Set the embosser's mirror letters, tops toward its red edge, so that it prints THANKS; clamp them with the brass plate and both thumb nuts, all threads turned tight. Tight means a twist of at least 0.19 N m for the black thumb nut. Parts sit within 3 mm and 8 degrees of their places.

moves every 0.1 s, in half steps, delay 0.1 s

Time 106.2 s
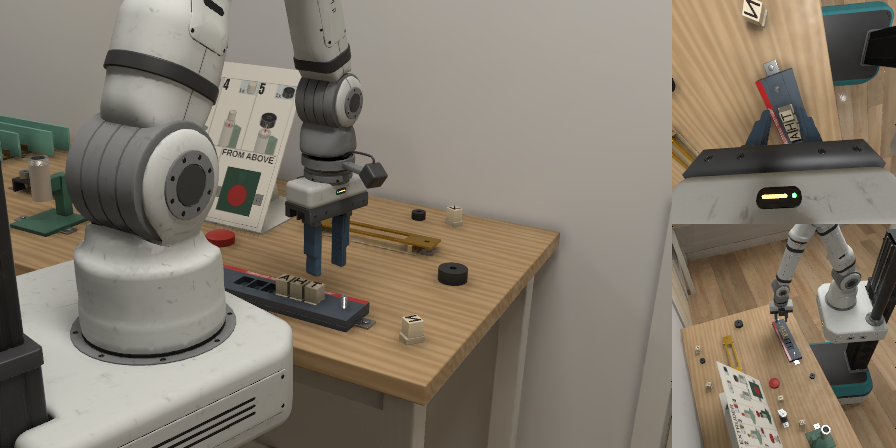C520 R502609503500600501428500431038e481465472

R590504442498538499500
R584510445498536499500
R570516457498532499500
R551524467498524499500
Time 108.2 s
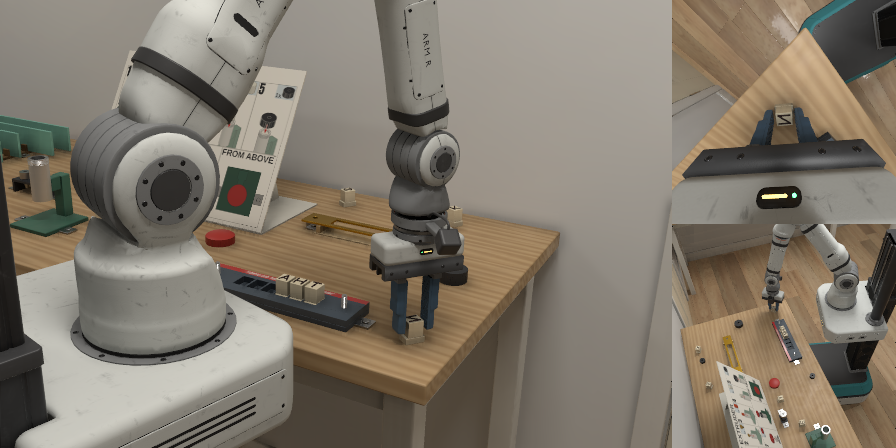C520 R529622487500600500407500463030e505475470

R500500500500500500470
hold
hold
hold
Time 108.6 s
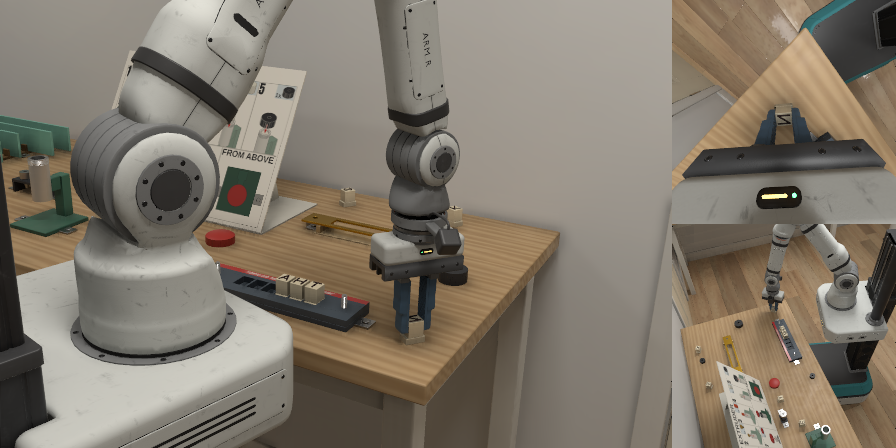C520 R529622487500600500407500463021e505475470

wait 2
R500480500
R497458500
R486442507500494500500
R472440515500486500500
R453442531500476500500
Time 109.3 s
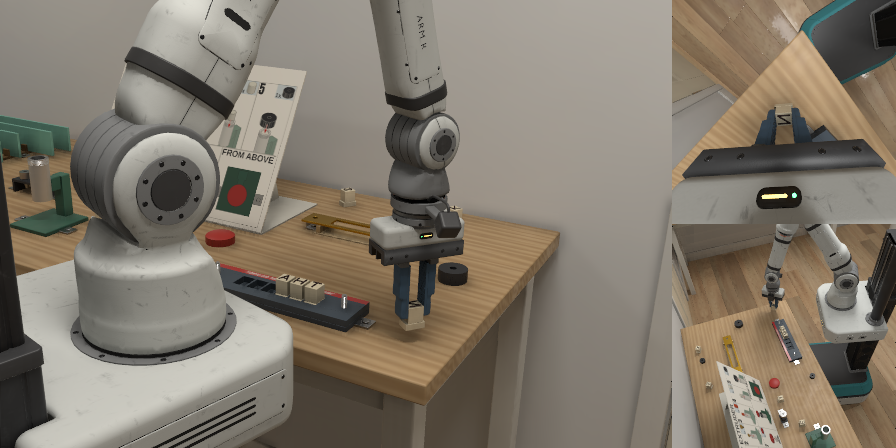C520 R528615487500600500408500462021e499470467

R433448543500468500500
R412464557500464500500
R400480565499462502500
R393492570500462503500
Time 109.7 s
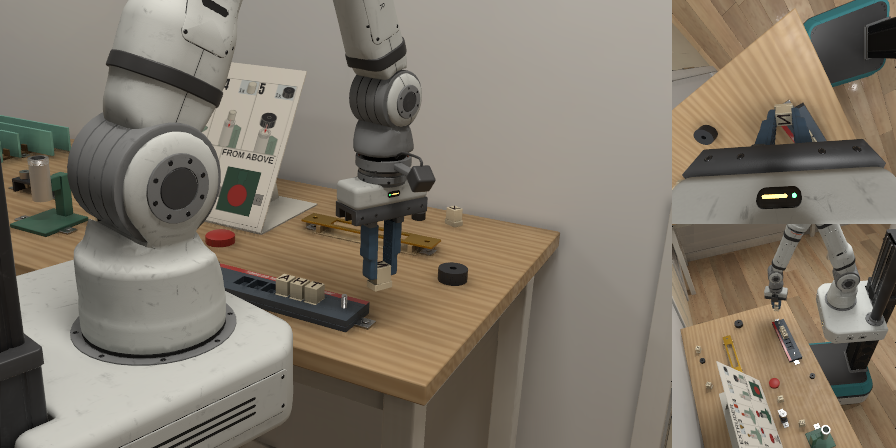C520 R517605494501600500415501447021e485464465

R393498570502462501500
R397504565502464501500
R406510560502464501500
R424518548500470503500
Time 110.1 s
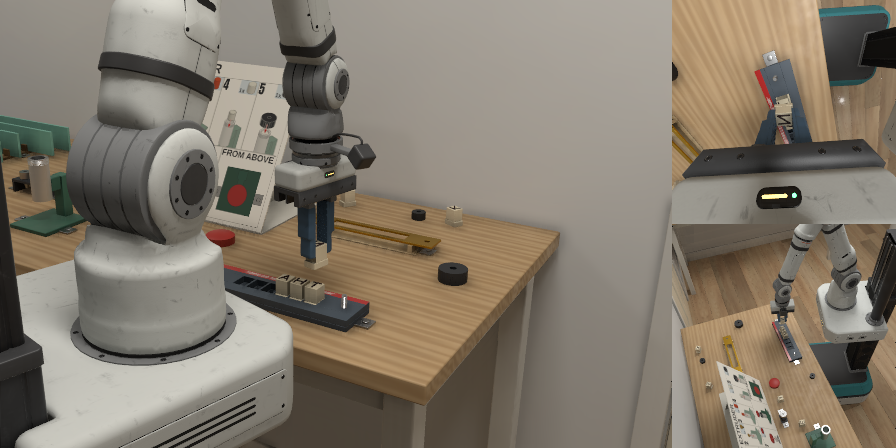C520 R496604507501600500432501427021e474463470

R443522538500476503500
R464526525500484503500
R480528515502490501500
R491534505
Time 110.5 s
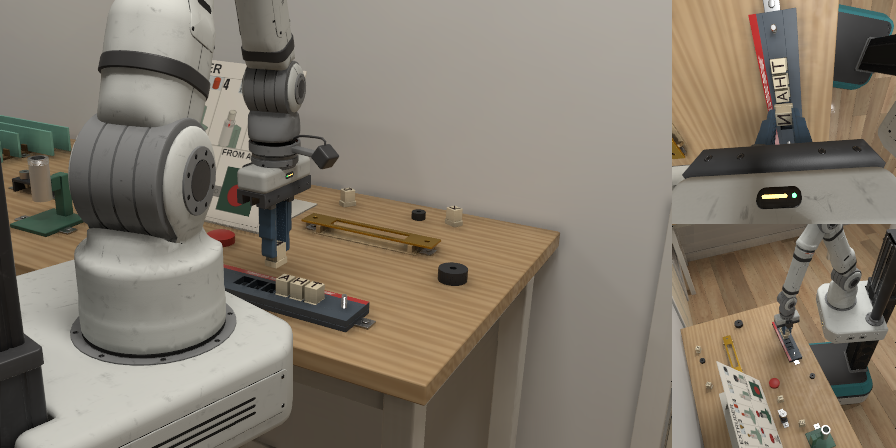C520 R482607516500600500448500415021e469465478

R496538502
R500532500
R500522500
R500510500
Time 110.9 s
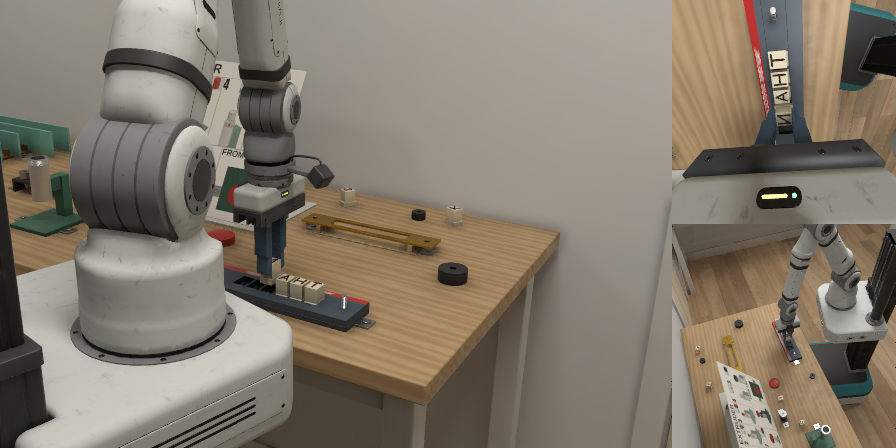C520 R480614517500600500450500413021e471469485

hold
hold
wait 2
R500500500
R500504500
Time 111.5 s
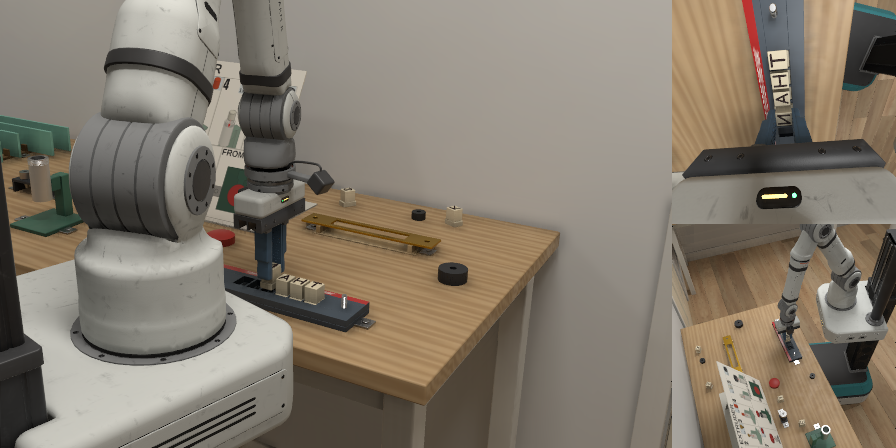C520 R480616517500600500450500413021e471470487

R500506500
R500510500
R500510500
R500512500
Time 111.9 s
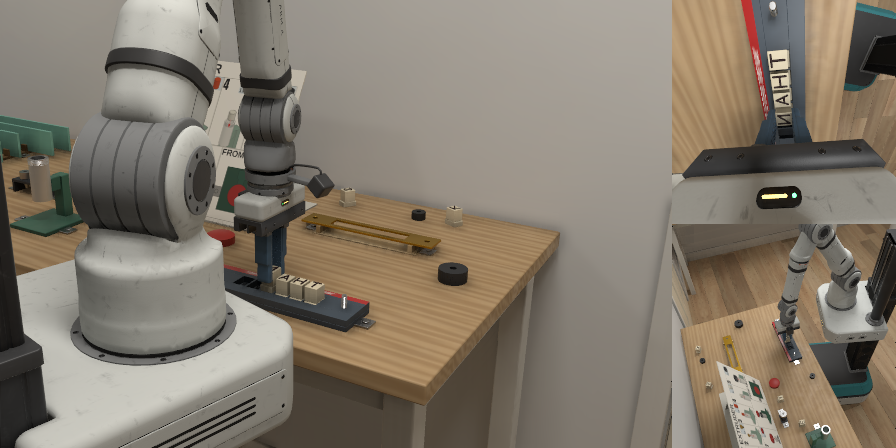C520 R480618517500600500450500413021e471471488

R500512500
R500510500
hold
hold
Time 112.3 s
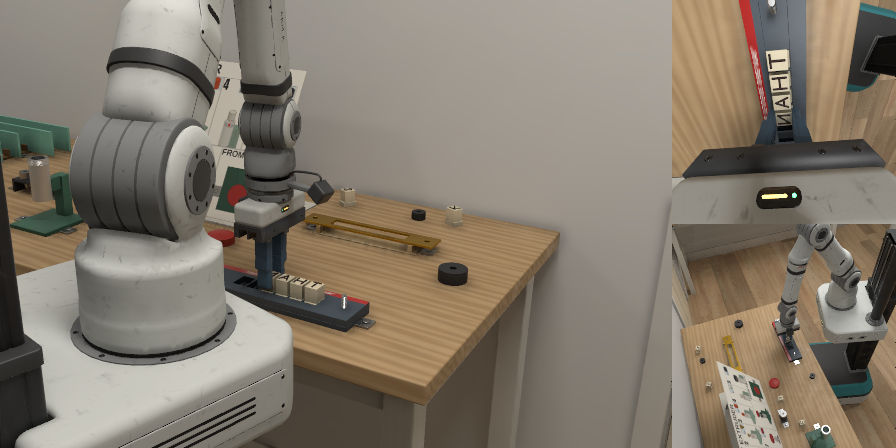C520 R480620517500600500450500413021e472472490

R500502500500500500511
hold
hold
hold
hold
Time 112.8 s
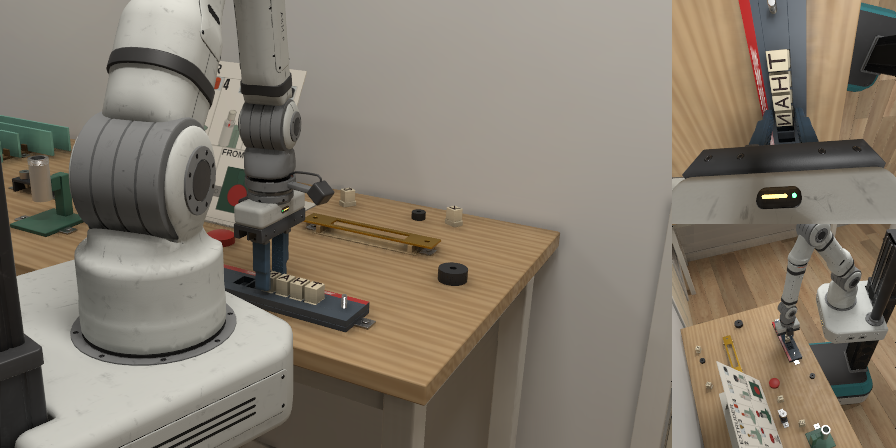C520 R480620517500600500450500413032e472473490

hold
R500496500
R500478500
R502458501500498500506
R511448509500494500500
R525452523500488500500
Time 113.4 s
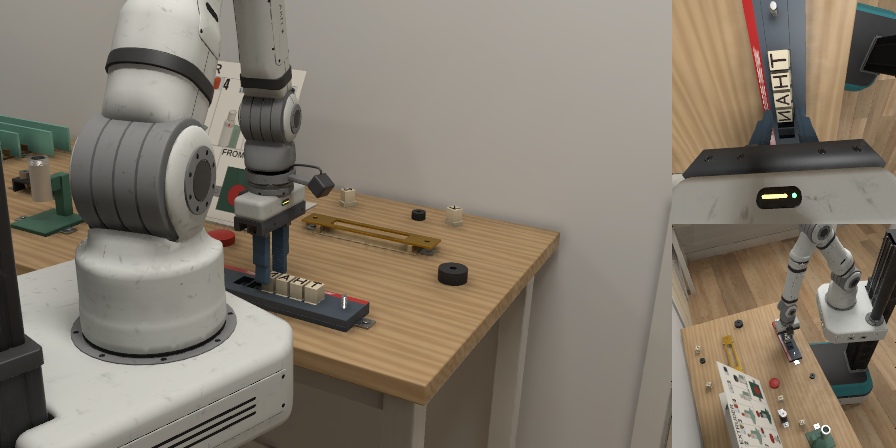C520 R480616517500600500451500413032e471470487

R544462544500478500500
R558470558500470500500
R574480577500466500500
R588488588498466499500
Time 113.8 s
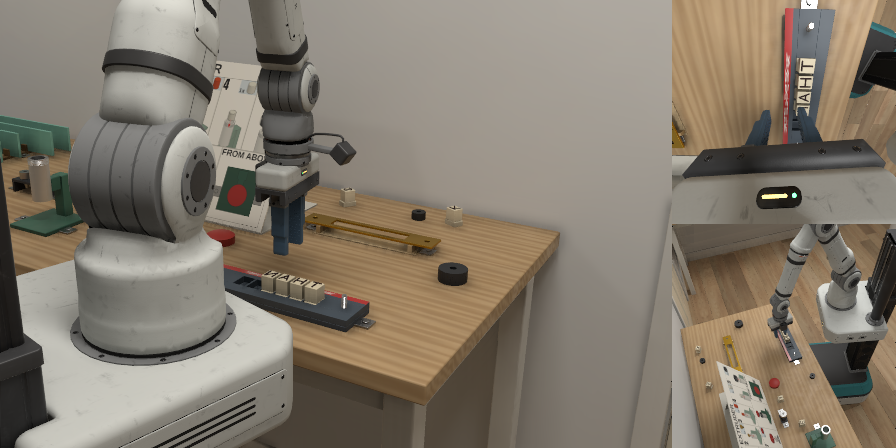C520 R487608524500600500463500407038e473468482

R594496593498466499500
R594500593500466500500
R593500595500466500500
R594500596501466498500
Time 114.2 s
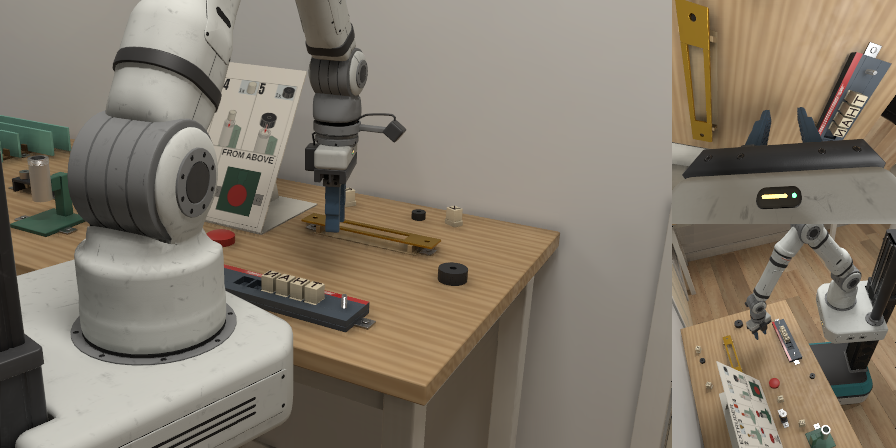C520 R503606540500600500483499401038e481475490

R594500596501466498500
R594500593501466498500
R594500593501466498500
R593502595500466500500
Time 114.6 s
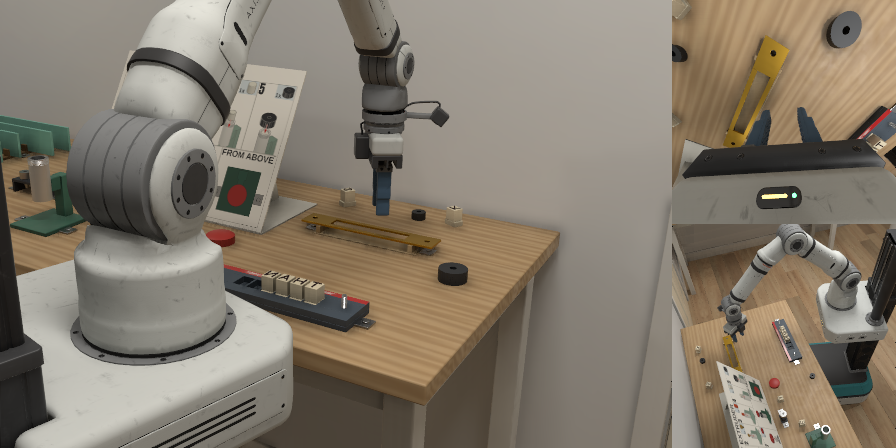C520 R521606560500600500507500400038e490487500

R593500595502466501500
R591502594503466500500
R589508590501466498500
R582518583501468498500
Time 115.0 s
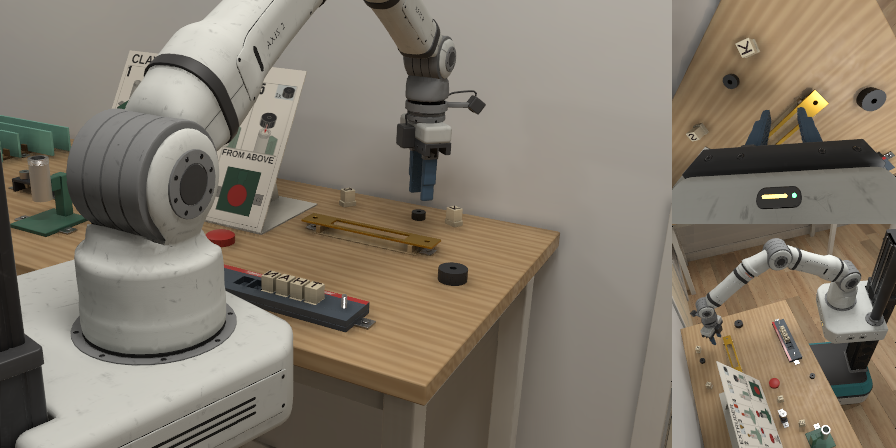C520 R542606581499600500533500406038e500505510

R566530568501472498500
R549538551501478498500
R531534531501486498500
R517528520503492500500
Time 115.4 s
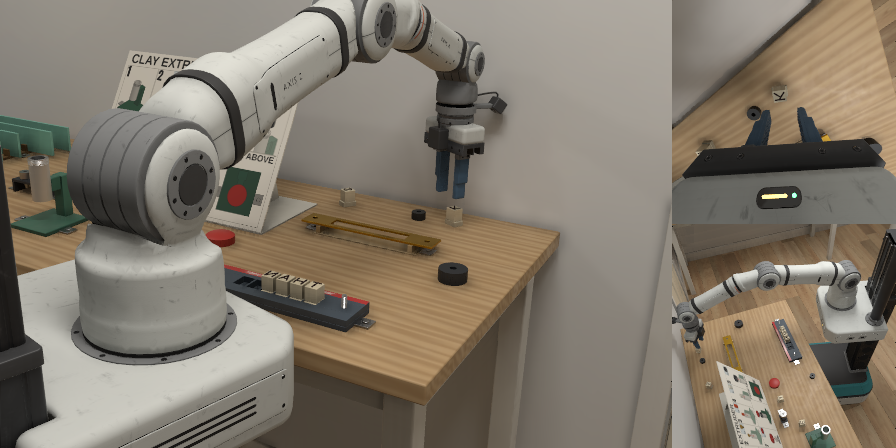C520 R555611595500600499551500414038e507531519

R508514509
hold
hold
hold
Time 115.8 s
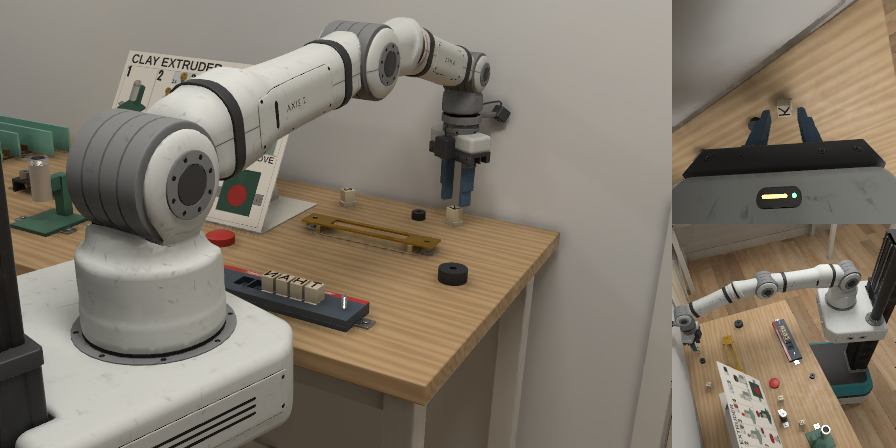C520 R557615598500600500555501416038e509541520

hold
R500510500
R500522500
R498530499500502500500
R498528499500502500492
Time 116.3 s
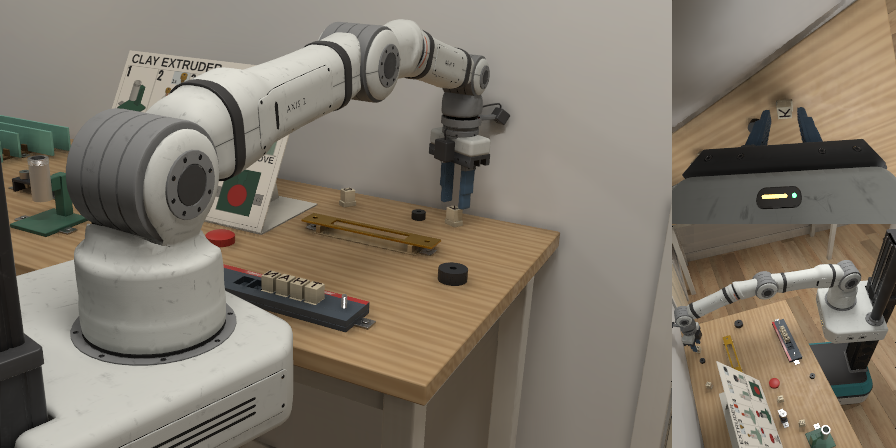C520 R557617598500600501554501416038e509542520

R500520500
R500512500
R500506500
hold
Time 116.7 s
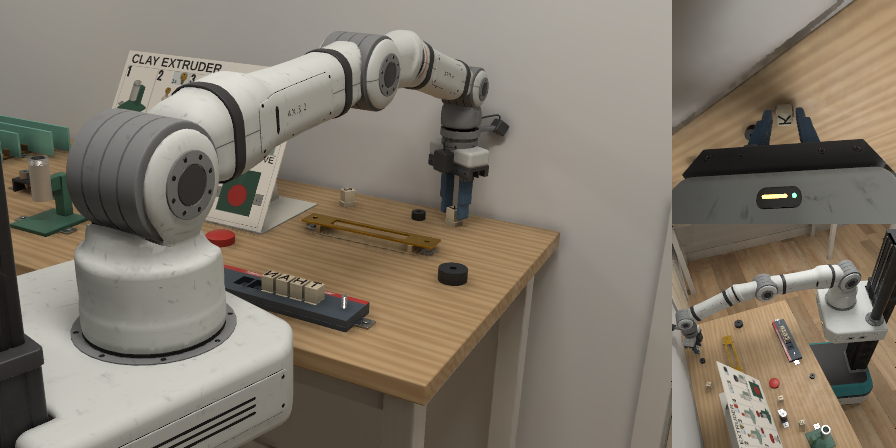C520 R557621598500600501554501416030e509544520

hold
R500498500500500500470
hold
hold
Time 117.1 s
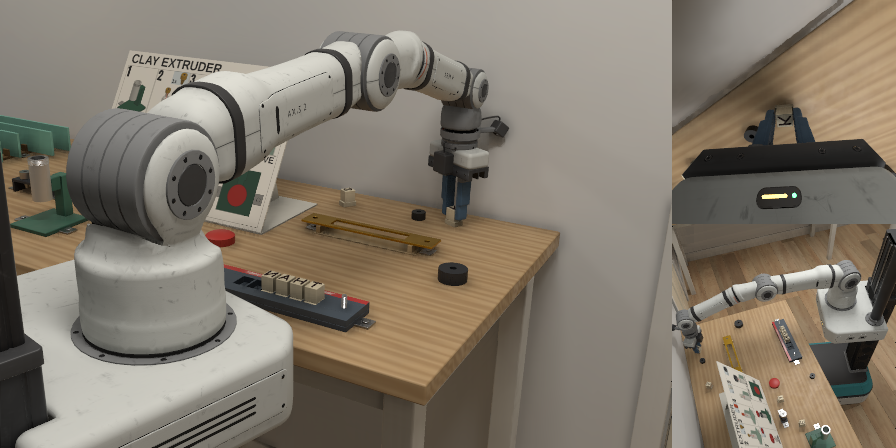C520 R557621598500600501554501416022e509544520

R500500500
hold
hold
R500478500
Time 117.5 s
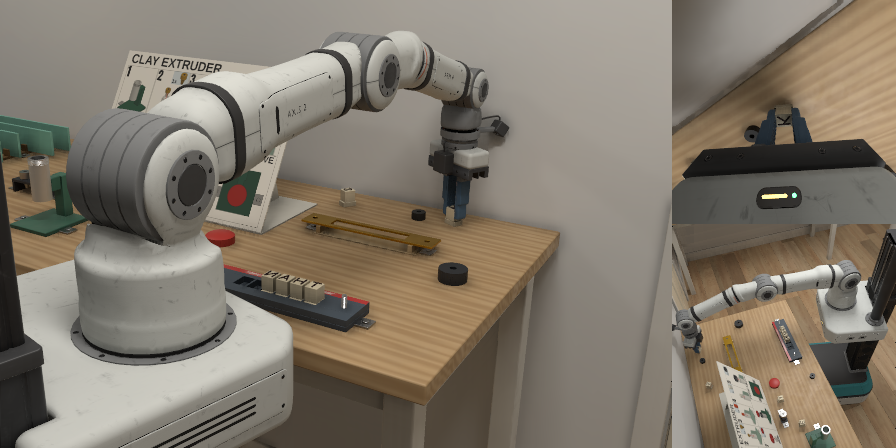C520 R557621598500600501554501416021e509544520

R497456497500498500500
R488440490500488500500
R475440477500476500500
R455436460500460500500
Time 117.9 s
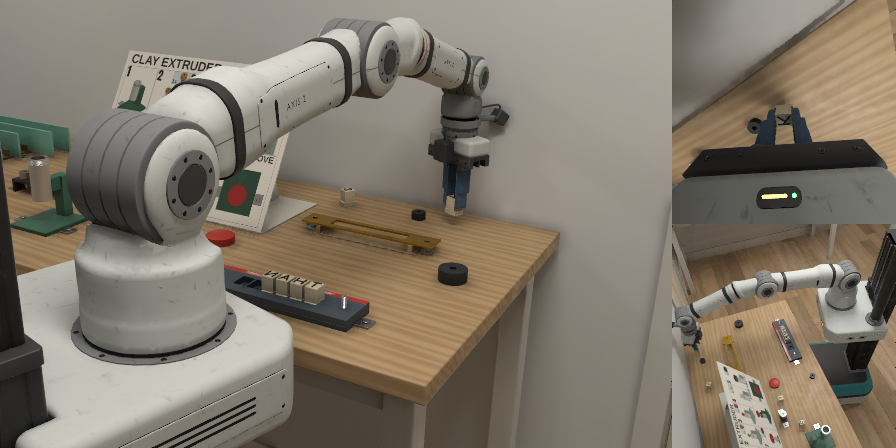C520 R556615597500600501556501417021e508538520

R436434442500446500500
R418446424498438499500
R407468412497434500500
R399488409497434500500
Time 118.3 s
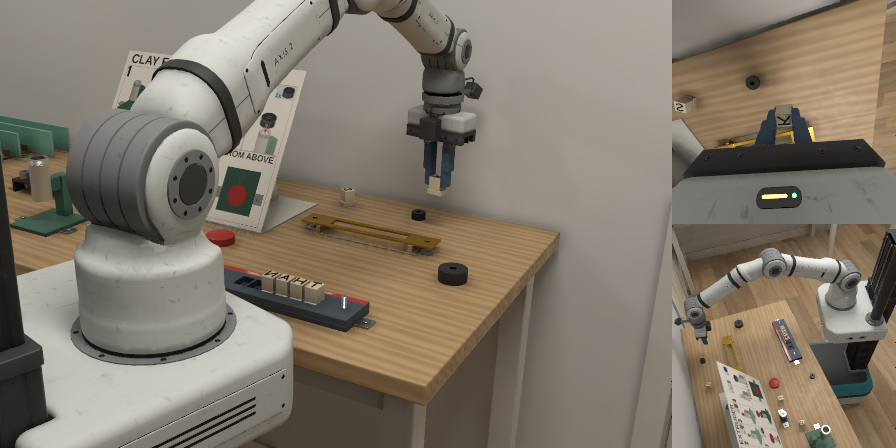C520 R545603587501600501580500441021e501509512

R399496406499436502500
R399500406499436502500
R399500406499436502500
R399500409497436500500
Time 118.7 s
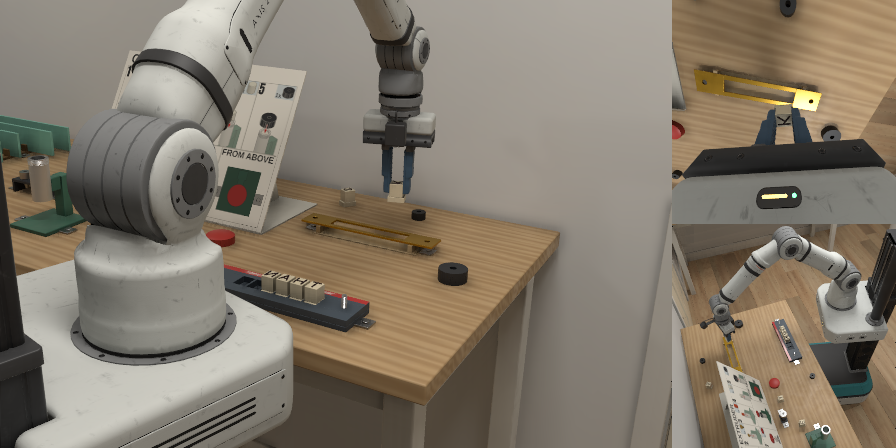C520 R526601568501600501598500482021e491488501

R399500409497436500500
R399500409499436502500
R399500409499436502500
R399498409499436502500
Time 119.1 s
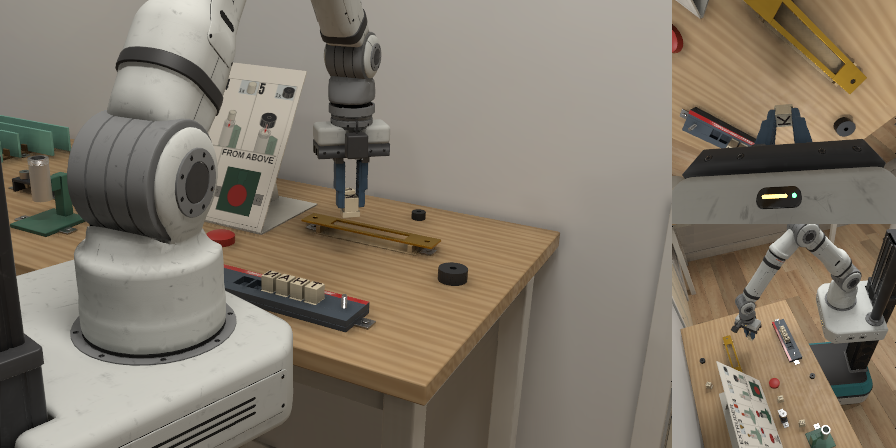C520 R506602549501600501597499526021e480475491

R401500410499436502500
R407504412499436502500
R414512421499438502500
R430520437499446502500
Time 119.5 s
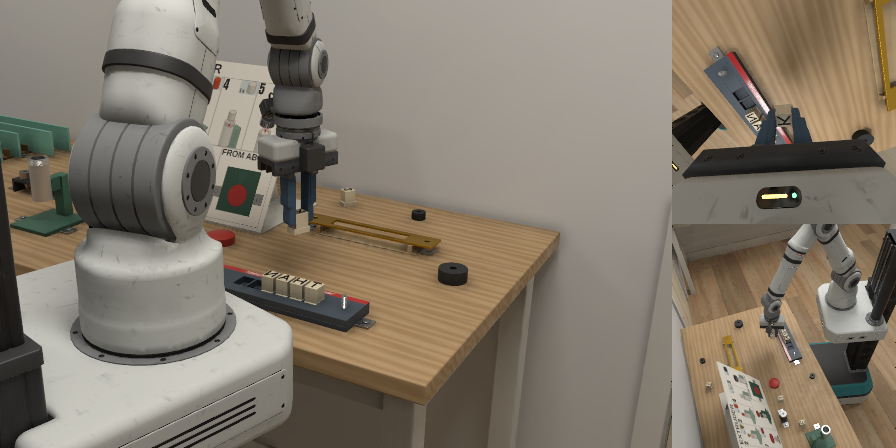C520 R489602533500600501579499561021e471467481

R449528452499458502500
R467534470500472500500
R481538482500484500500
R492540494
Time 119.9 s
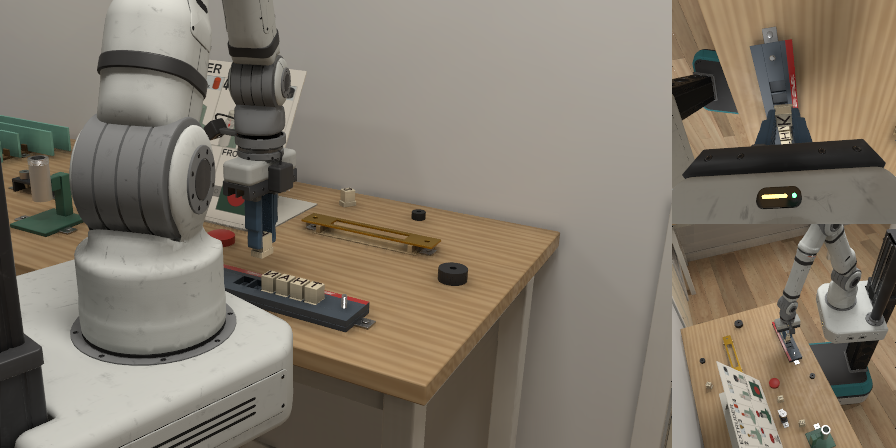C520 R476606521500600500554500584021e466466480

R497540497
R500532500500500500500
R500522500
hold
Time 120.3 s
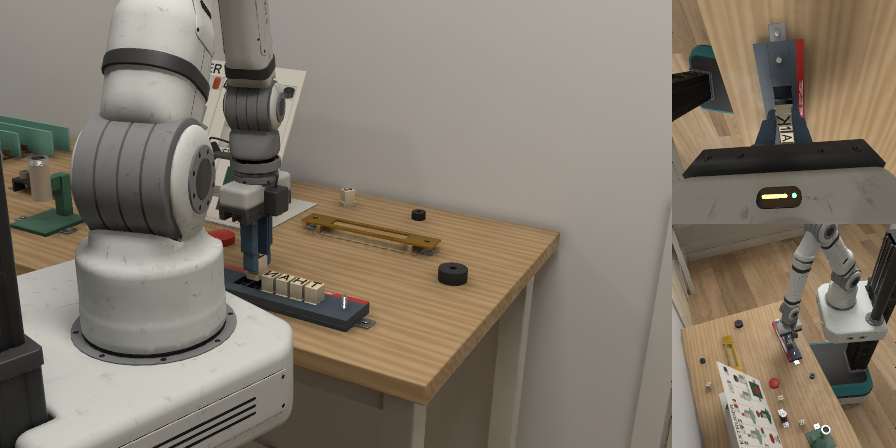C520 R475615520500600500550500587021e467470487

hold
hold
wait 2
R500502500
R500504500
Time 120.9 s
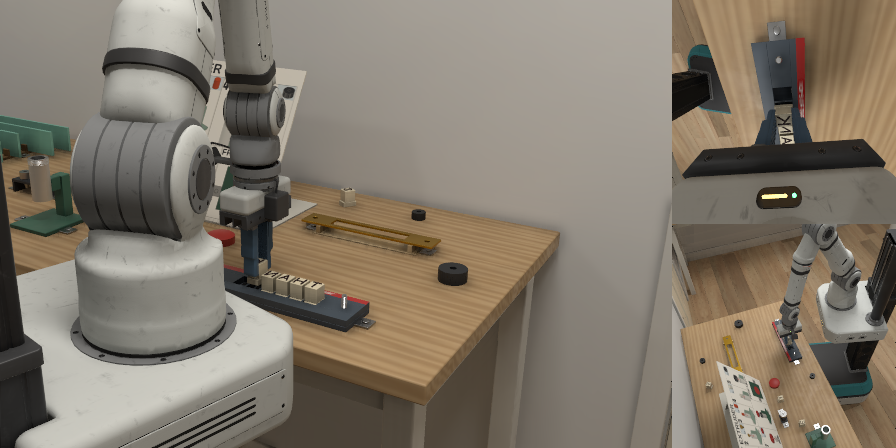C520 R475616520500600500550500587021e468470488

R499508502
R499510502
R500512500
R500512500
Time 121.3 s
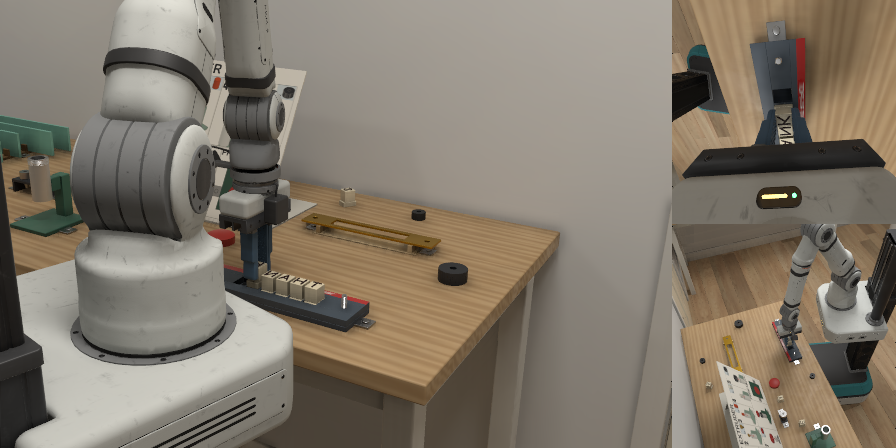C520 R475618520500600500550500587021e468471490

R500512500
R500508500
hold
hold
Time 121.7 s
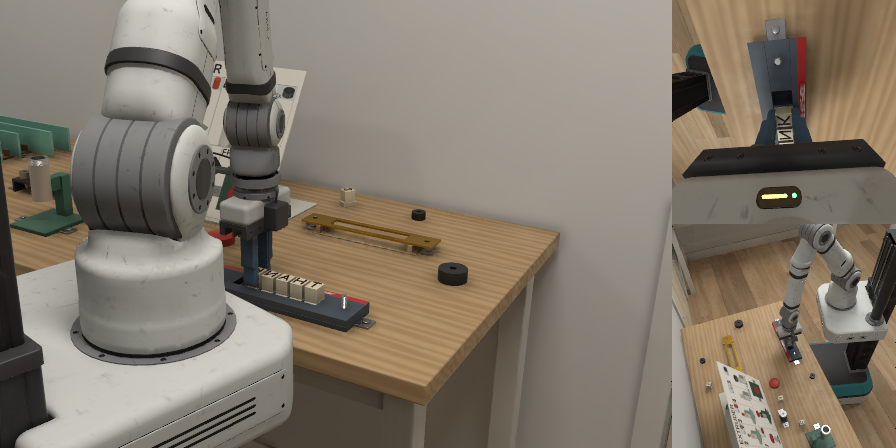C520 R475620520500600500550500587021e468473492

hold
R498500499500500500511
hold
hold
hold
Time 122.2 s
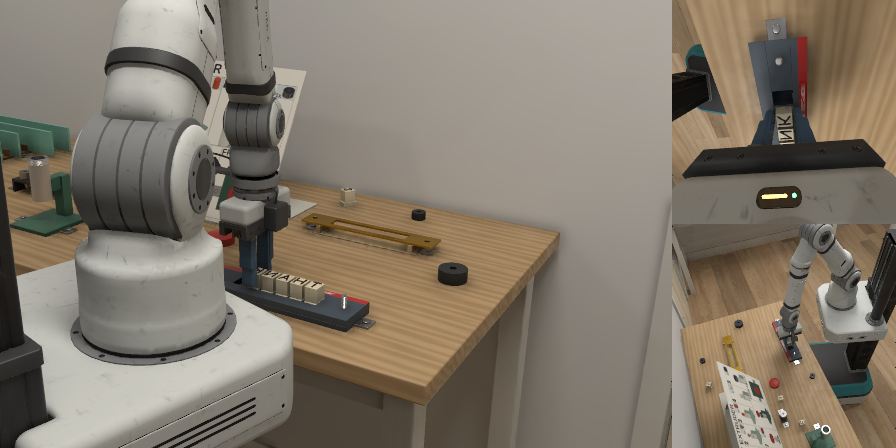C520 R475620520500600500550500587027e468473492

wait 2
R500488500
R500466500
R505450507500502500506
R514448517502504501500
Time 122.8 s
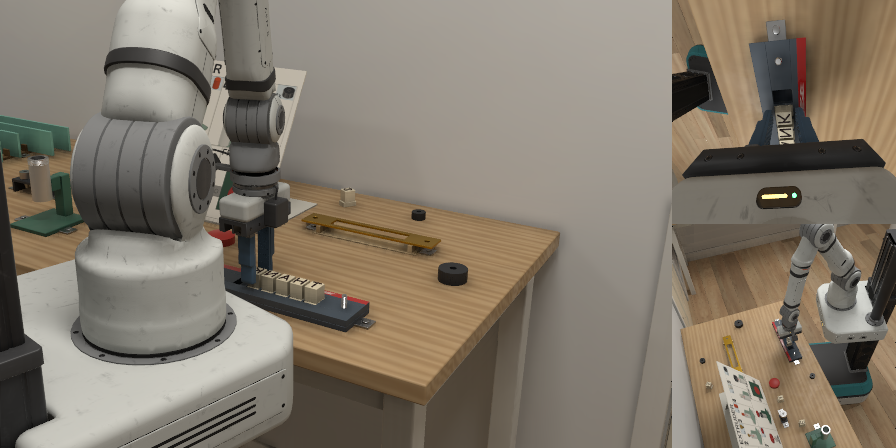C520 R475618520500600500550500587032e468471489

R528456539500508503500
R541466560502514504500
R553476580502518504500
R562484598503518503500
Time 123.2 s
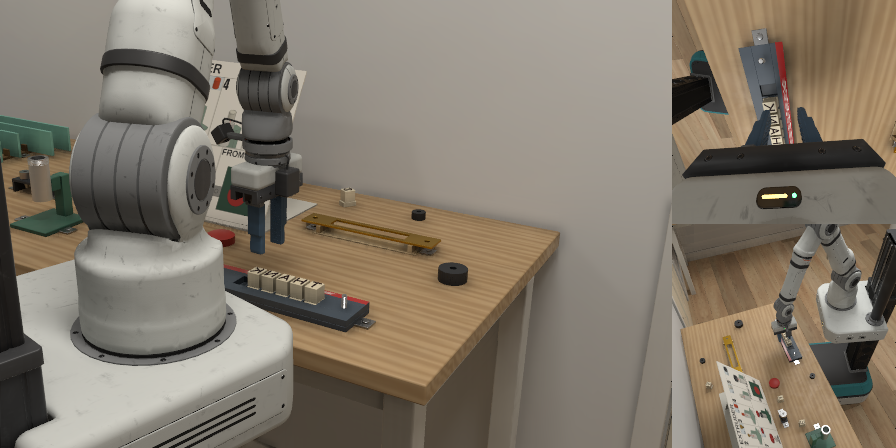C520 R479608527498600501554500584038e469468484

R566492609503518503500
R563496615503518503500
R558500615503518503500
R554500617503518503500
